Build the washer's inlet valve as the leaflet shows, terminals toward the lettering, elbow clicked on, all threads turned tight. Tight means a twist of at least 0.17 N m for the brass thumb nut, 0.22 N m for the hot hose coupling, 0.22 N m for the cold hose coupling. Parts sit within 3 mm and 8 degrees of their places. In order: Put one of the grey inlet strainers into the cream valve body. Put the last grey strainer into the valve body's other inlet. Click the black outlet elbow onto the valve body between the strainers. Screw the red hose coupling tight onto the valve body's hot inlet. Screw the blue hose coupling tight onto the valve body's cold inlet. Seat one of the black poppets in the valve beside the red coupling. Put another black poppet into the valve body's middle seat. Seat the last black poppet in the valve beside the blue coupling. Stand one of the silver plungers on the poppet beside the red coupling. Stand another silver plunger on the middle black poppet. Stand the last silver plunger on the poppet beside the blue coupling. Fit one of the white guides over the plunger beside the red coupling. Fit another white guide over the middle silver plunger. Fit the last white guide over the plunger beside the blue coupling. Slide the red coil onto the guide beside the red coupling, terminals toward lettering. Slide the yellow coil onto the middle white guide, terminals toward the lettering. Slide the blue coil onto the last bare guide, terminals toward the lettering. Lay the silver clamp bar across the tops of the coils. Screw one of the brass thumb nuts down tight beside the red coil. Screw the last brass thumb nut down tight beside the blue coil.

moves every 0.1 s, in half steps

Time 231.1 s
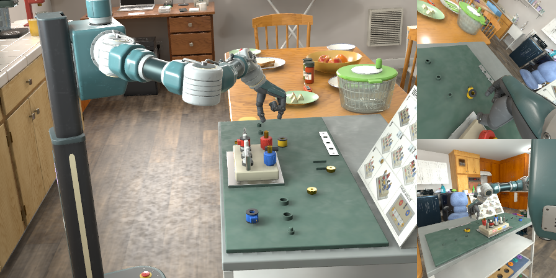C521 R544649687500600502594500535026t515518624i515576626m507544574r490540566l478539559e492593599

R542558544497534499500
R532564535497526499500e538528558
R519550523499516498500
R508532510499508498500
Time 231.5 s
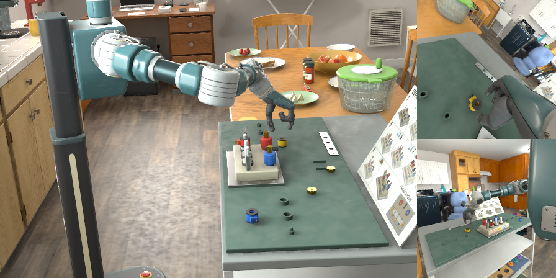C521 R551661695500600501599500517026t515518624i515576626m507544574r490540566l478539559e500599612

R501514502
hold
hold
hold
hold
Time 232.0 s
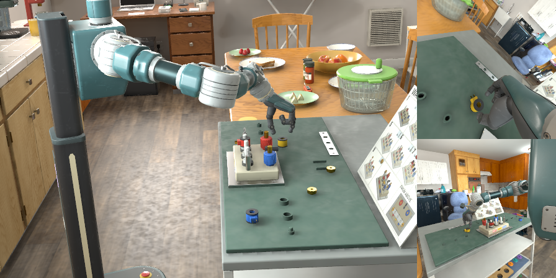C521 R552662695500600501599500515026t515518624i515576626m507544574r490540566l478539559e501600612

R497508503500510500500
R499518504500520500500
R499524504500516500500
R499522503
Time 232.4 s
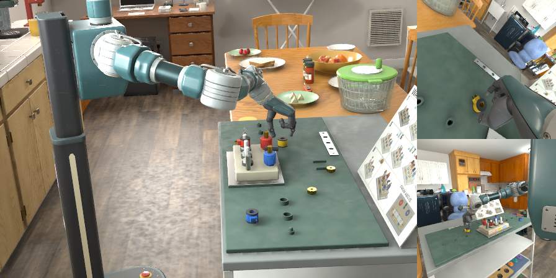C521 R552666696500600501600500506026t515518624i515576626m507544574r490540566l478539559e502602615

R497520499
R497518499
R496514501
R496510501
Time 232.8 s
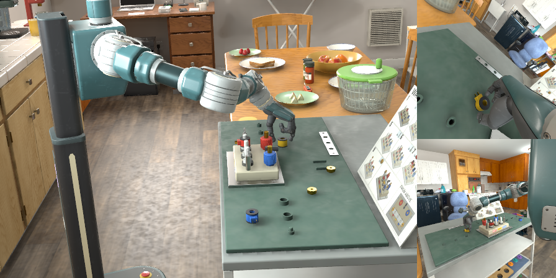C521 R552670695500600501600500506026t515518624i515576626m507544574r490540566l478539559e502604615

hold
R498500501
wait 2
Rt500505500i500494500
hold
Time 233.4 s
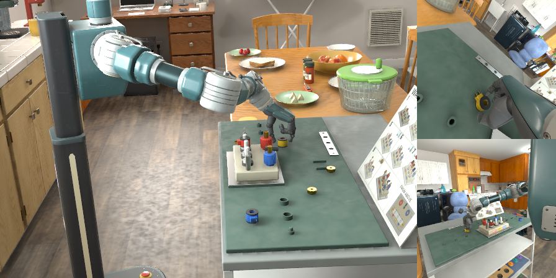C521 R552670695500600501600500506023t515521624i515573626m507544574r490540566l478539559e502605615

Rt500505500i500494500
Rt500504500i500493500
Rt500504500i500498500
Rt500504500
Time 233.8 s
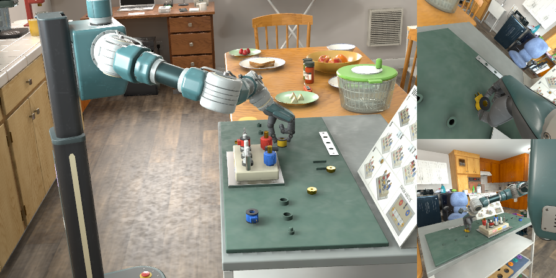C521 R552670695500600501600500506017t515524625i515568626m507544574r490540566l478539559e502605615

Ri501493498
Rt501509498i502486497m500500498r500500498l500500498
Rt502515496i503480495m500500497r500500497l501500497
Rt502517495i503482495m500500497
